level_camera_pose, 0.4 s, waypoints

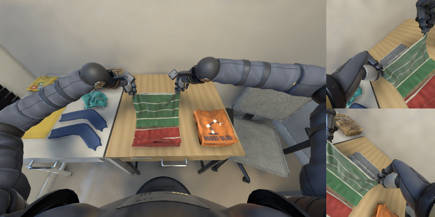R 74 386 414, -12 99 4, -24 -7 97, 0, tips 14 45 124, 23 48 125, 4 51 126, -12 47 122, -28 49 109. L -140 391 397, 16 99 4, -21 7 -98, 0, tips 14 -43 125, 17 -52 126, 3 -48 125, -13 -47 122, -27 -49 110. Base. Head 0 52. Camera 1406, 0 79 61, 100 0 0
R519596353488599504476493597000t500500500i500500500m500500500r500500500l500500500 L465598349516599504479507402000t500500500i500500500m500500500r500500500l500500500 B500500500 E500500

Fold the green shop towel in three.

R519602358487599507476490596000t504519492i497490496m500493497r500501500 L465604354516598507480510403000t504478491i502515494m501504498 E499500
